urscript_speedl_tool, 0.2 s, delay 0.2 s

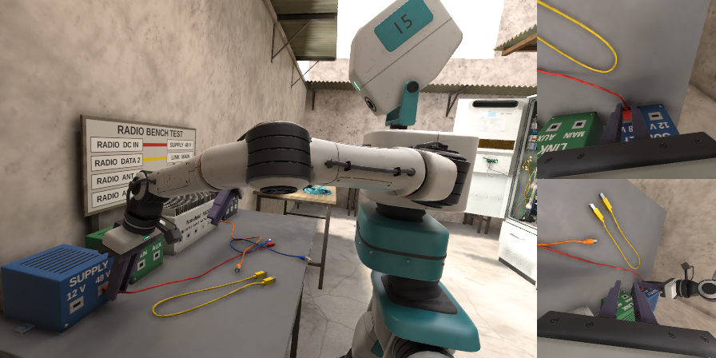R -143 240 764, -30 70 -65, -17 -71 -69, 26. L -309 351 546, -34 94 10, -23 2 -97, 18. Base. Camera 397, 1 14 99, 100 -8 0

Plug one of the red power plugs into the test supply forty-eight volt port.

speedl(in_tool([0.000, 0.000, 0.000, 0.00, 0.00, 0.00]), a=5) # right
rq_move(204) # right
speedl(in_tool([0.000, -0.004, 0.011, 0.00, 0.00, 0.00]), a=5) # left
rq_move(255) # left
set_base([0.000, 0.000, 0.00])
